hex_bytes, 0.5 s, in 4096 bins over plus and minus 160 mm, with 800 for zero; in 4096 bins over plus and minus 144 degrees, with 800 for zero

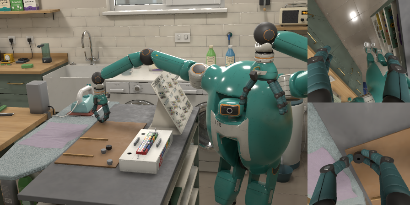R -328 728 2019, 0 100 -2, 86 -1 -50, 19, tips 0 -21 146, 12 14 147, -12 17 147. L 340 406 1193, 0 100 0, -73 0 69, 126, tips 0 75 145, 12 -74 147, -12 -74 147. Base. Camera 1647, -1 30 95, 100 5 0

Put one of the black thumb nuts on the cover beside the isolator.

70992A5CE7FF8007DCF9D80082D7EE8007DC7F58007D17F7800800800800800800000800800800800800800800800800800800800
